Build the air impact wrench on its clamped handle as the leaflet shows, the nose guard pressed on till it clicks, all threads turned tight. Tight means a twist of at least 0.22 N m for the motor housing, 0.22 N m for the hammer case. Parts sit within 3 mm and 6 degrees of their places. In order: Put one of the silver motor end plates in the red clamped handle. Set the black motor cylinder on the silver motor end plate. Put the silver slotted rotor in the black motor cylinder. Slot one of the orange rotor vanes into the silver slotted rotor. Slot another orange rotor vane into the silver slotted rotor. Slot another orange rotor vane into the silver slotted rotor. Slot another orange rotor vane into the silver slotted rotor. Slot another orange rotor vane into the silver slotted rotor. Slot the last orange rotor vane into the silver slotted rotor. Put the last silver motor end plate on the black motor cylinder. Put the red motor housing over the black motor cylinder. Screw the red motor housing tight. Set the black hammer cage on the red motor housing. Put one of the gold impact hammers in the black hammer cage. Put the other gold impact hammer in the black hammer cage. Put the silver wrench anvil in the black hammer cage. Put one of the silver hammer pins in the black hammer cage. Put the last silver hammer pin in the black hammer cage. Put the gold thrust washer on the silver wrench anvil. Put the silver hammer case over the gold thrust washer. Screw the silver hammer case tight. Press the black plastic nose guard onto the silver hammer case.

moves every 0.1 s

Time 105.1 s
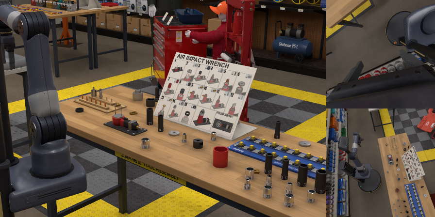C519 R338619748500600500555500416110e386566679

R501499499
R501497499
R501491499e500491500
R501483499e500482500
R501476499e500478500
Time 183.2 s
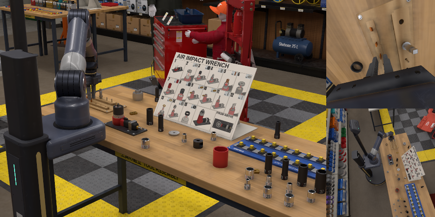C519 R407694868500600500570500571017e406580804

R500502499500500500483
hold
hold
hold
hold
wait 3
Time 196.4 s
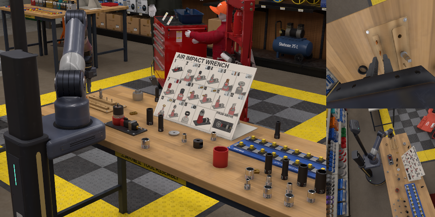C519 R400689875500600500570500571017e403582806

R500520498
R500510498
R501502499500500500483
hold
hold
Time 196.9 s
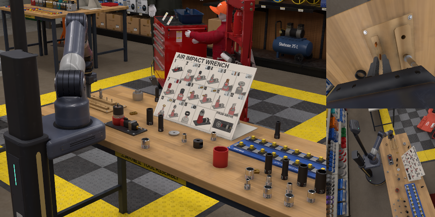C519 R400694875500600500570500571008e403585808

hold
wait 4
R500499498
hold
hold
R500488498
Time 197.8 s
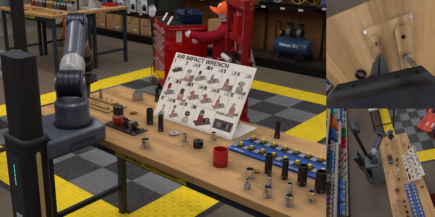C519 R400694874500600500570500571002e403585808

R500476499
R500464499
R500457498
R502455495
R506461490
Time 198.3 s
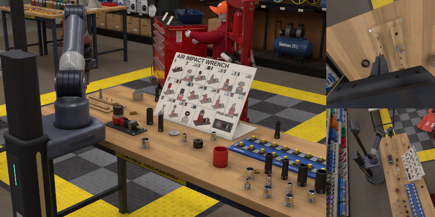C519 R401674873500600500570500571002e403575800

R513470482500497500500
R518480473500494500500
R523488465500491500500
R526494460500488500500
R529496457500485500500
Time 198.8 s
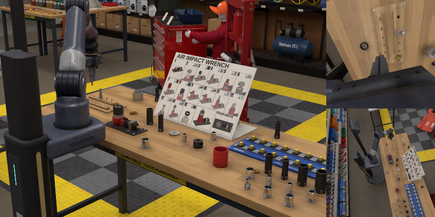C519 R412666856500600501558500582002e408562787

R529496456499482500500
R529496455499480500500
R529497456500479500500
R530496456500479499500
R530496456500479499500
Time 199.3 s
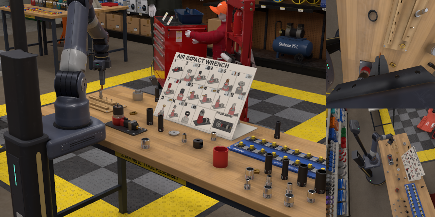C519 R426664835500600501527499596002e413552770

R529497455499479500500
R529497456499479500500
R530496456500480500500
R530496456500482499500
R528497457499485499500
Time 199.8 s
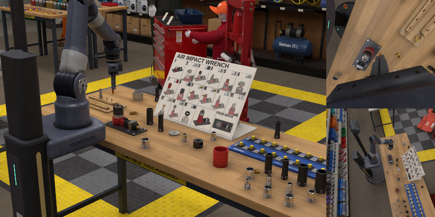C519 R443663808500600501487499599002e416547754

R526498460499488500500
R522501468500491500500
R517505476500494499500
R510511485
R505515492
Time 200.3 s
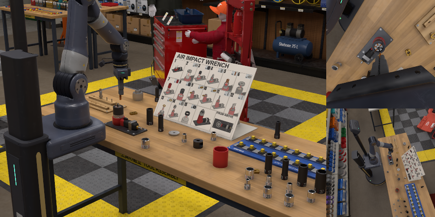C519 R452666794500600500475500597002e418545748

R502511497
R501503499
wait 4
R500500500
hold
R500500500
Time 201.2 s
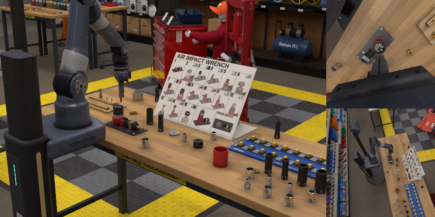C519 R452668794500600500475500597002e419546750

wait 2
R501501500
R500504500
R500505499
R500505499500501500500
R500505499
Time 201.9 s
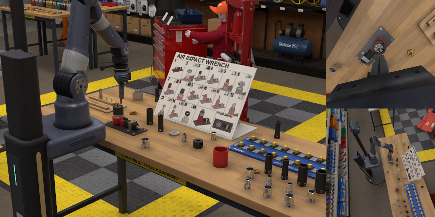C519 R452670794500600500476500597002e420546751

R500506499
R500505499
R500505499
R500505499
R500505499
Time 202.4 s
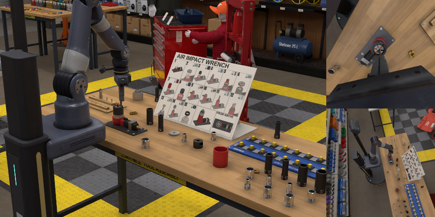C519 R452673794500600500476500597002e422547753

R500505500
R500506500
R500506499500499500500
R500505499
R500505499
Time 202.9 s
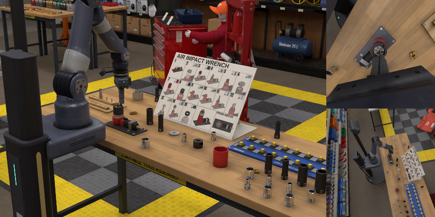C519 R452676794500600500475500597002e424548756

R500505500500499500500
R500505500
R500505500
R500504499
hold
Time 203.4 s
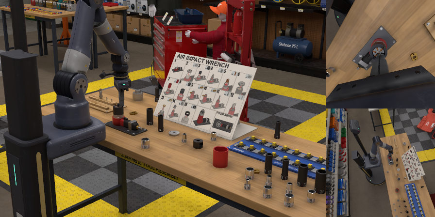C519 R452679794500600500474500597002e425549758

hold
hold
R500500499500499500510
R500500499500499500507
hold
hold
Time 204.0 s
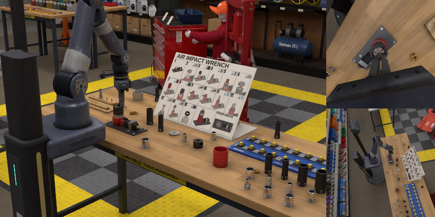C519 R452679794500600500473500596008e425549758

hold
hold
R500489500
R499479501
R496475506500501500500
R491479513500502500500
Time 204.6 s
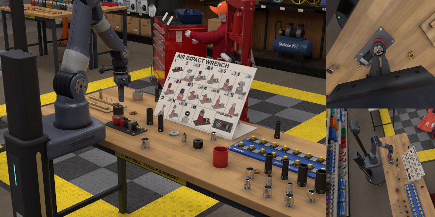C519 R451672796500600500474500597008e421547753

R484488522500504500500
R479497529500507501509
R474502537500510501500
R470503542500513500500
R468503544501515500500
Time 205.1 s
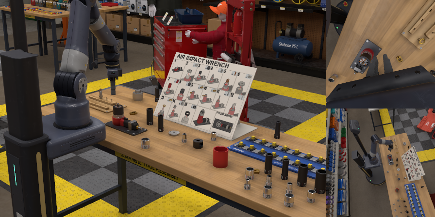C519 R439670813500600499489501599017e418549761

R469503544501517500500
R468504545500519501500
R468504544501520501500
R468503544501520500500
R469503544501520500500
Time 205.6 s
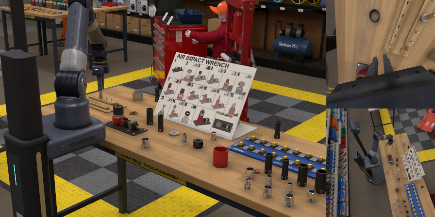C519 R422672838500600500524500597017e412556777

R469503544500520500500
R469503544501520501500
R469503544501519501500
R469503543501517500500
R469504543501515500500
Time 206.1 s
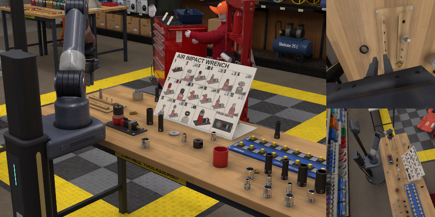C519 R405673863500600500557500582017e405568793

R470504542501513500500
R474505536500510501500
R479507529500507501500
R486516520501504500500
R491525512
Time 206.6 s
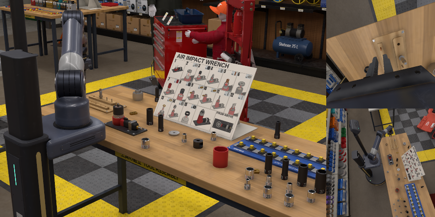C519 R392678881500600499570500571017e399583806

R496531505
R500531501
R501526498
R501520498
R500511499
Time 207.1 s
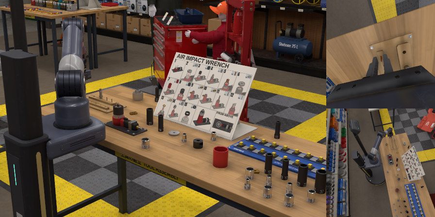C519 R391694883500600500570500571017e398591811

R500502499500500500483
hold
hold
hold
hold
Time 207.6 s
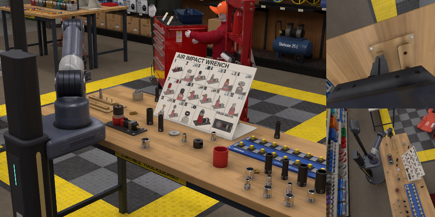C519 R391694883500600500570500571002e398592811

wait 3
R500499498
hold
hold
R500487499
R500474499
R500461499
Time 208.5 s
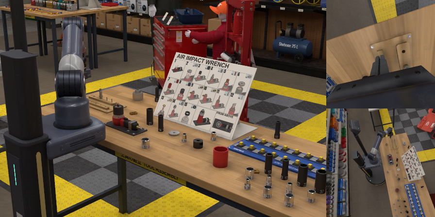C519 R391691883500600500570500571002e398589810

R501454498
R504454493
R508460487500501500500
R515471478500504500500
R521482470500507500500
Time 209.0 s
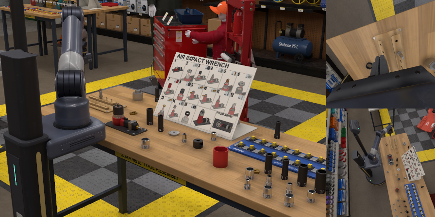C519 R395668878500600500572500570002e400575801

R526490462500510500500
R529494457500513500500
R531496454500516500500
R532497454499519500500
R531497454499520500500
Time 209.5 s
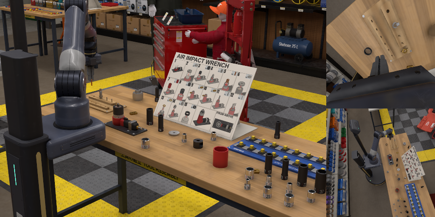C519 R410665855500600500588500548002e408560784

R531496454500520500500
R532496454500521500500
R532496454499522500500
R531497454499522500500
R532497454499521499500
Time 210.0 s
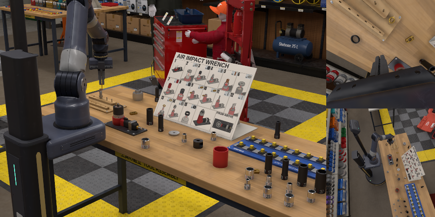C519 R427664830499600500600501509002e413551767

R532496454500519499500
R531496455500517500500
R530497456499515500500
R529498458499513500500
R525500464499509499500
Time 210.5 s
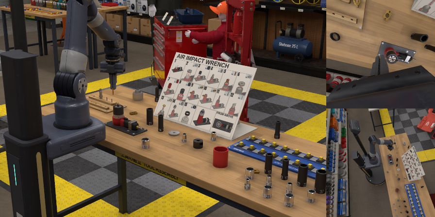C519 R443662806499600500598501478002e416546751

R520504472500506499500
R512511483
R506516491
R503511497499500500500
hold
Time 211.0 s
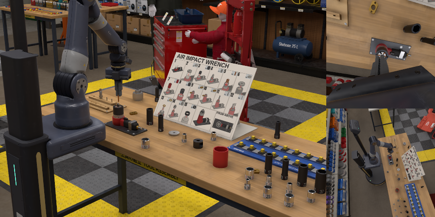C519 R449667797500600500596500473002e418546751

hold
R500500499
hold
R500502500
R500504500500499500500
R500506500500498500500
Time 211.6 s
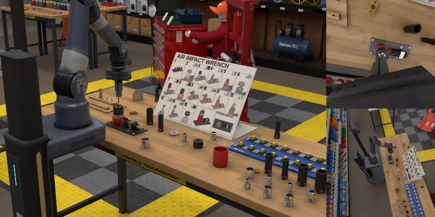C519 R449669797500600500596500473002e419546751

R500506500501498500500
R500505500
R500505500500499500500
R500505500
R500505500500499500500
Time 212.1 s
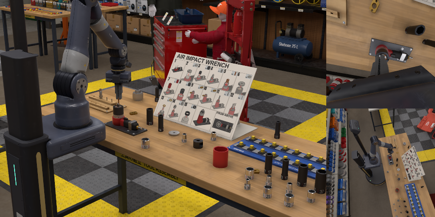C519 R449672798500600500597500475002e421547754

R500505499
R500506499
R500506499
R500505500
R500505499
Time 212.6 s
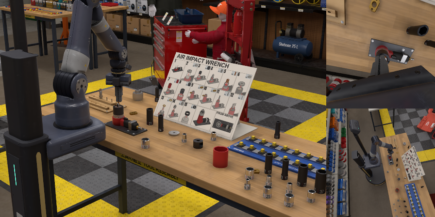C519 R449675798500600500597500476002e422548756

R500505499
R500505499
R500505499
R500506499
R500505499
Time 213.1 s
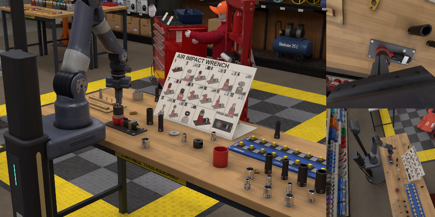C519 R449678797500600500597500476002e424549759

R500503499
hold
hold
R500500499500500500510
R500500500500500500507
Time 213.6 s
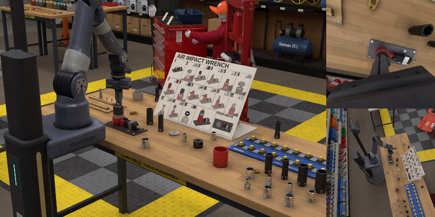C519 R449679797500600500597500476007e424550759

hold
R500499500
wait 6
R500500500
hold
R500500499
hold
R500498499
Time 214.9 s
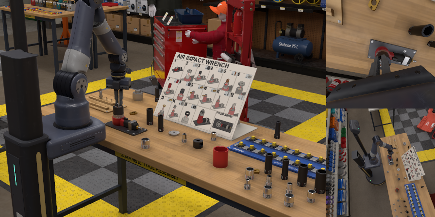C519 R449679798500600500597500476008e424550760

R500490499
R501481499
R506478497500499500500
R513479494500498500500
R522487490500495500500
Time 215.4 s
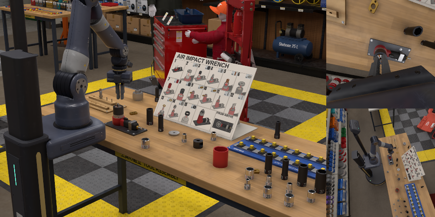C519 R451670796500600500597500477008e421547753

R529497486500490500540
R538503482500484500540
R544504479500479500540
R546505477500475499540
R547505477500472499540
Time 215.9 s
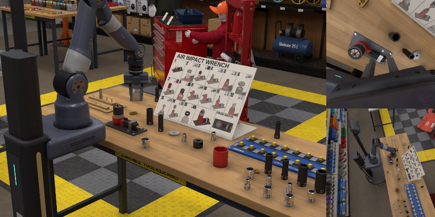C519 R472671786499600501600501510039e430549751

R547506477500471499534
R547506477499471499500
R547505478499472499500
R546505478500474500500
R542506479500479500500
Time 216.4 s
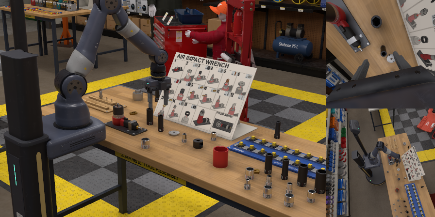C519 R497674774499600501581500558073e445554749

R538508481500484499500
R530516485500490499500
R522525489500494499500
R513533494
R505536498
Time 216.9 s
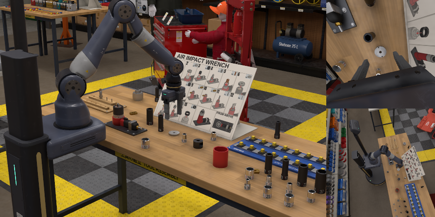C519 R512685767500600501569500572073e460563749

R500532499
R499523500
R499512500
hold
hold
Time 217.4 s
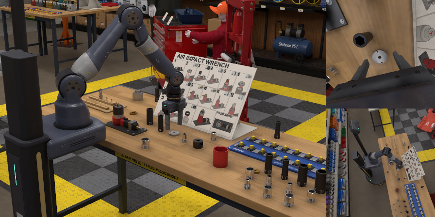C519 R512695767500600500569500572073e466569751

hold
hold
hold
R499499500
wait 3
R500507496
R501515493
R501519494
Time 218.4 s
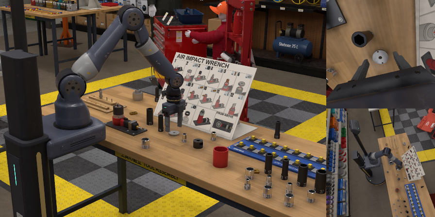C519 R512699766500600500569500572073e468570751

R500517497
R499510499
hold
hold
R500500500500500500460
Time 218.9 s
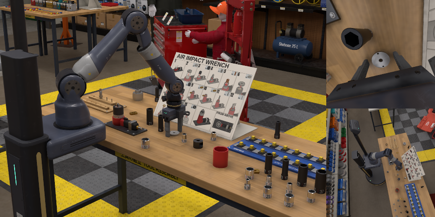C519 R512703765500600500569500572073e470573751

R500500500500500500460
R499500500500500500460
R499500499500500500460
R500500500500500500460
R500500500500500500490
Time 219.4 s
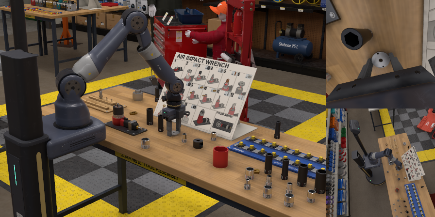C519 R513703765500600500569500572049e470573751

R500500500500500500490
R500500499500500500490
hold
hold
R499500500
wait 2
R499489500
R500477500
R500463499
